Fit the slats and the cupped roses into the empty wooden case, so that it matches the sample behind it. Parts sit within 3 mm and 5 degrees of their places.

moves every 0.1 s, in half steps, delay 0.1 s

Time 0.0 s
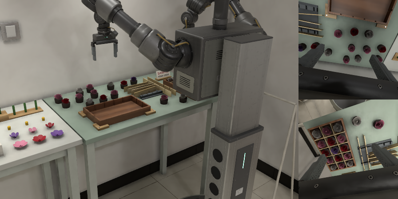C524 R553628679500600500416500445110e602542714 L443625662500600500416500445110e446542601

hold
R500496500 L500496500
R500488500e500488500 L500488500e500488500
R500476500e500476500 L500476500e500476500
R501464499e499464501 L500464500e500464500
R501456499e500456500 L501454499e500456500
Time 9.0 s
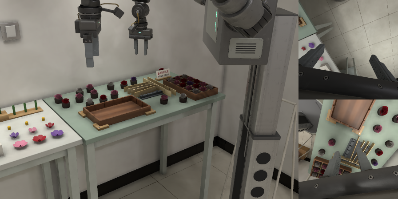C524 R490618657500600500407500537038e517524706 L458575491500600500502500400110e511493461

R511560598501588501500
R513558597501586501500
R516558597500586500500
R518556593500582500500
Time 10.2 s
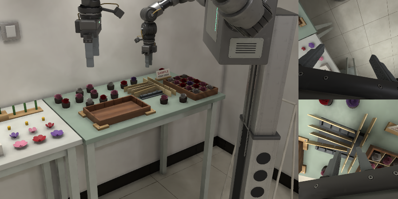C524 R501650709500600499541500591038e549546725 L458575491500600500502500400110e511493461

R520534556501552501500
R519530552503548500500
R519528547500542500500
R514524539500534500500
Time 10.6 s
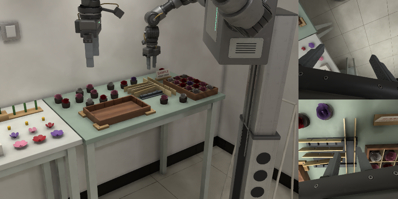C524 R505657721500600500571500571038e552548726 L458575491500600500502500400110e511493461

R510514524500522500500
R504506510
hold
hold
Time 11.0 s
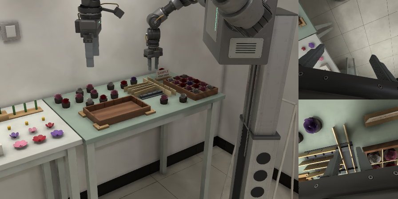C524 R507660726500600500582500558038e553550726 L458575491500600500502500400110e511493461

hold
hold
R518512473500500500476
R538526447
R556540423
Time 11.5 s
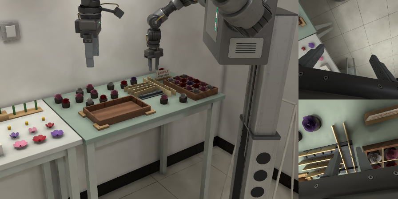C524 R509662723500600500582500558038e553550726 L458575491500600500502500400110e511493461

R557548419
R545564437
R525576463
R510570487
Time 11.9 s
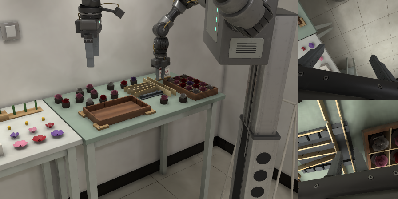C524 R518672710500600500582500558020e554553726 L458575491500600500502500400110e511493461

R501554496
R500528500
hold
hold
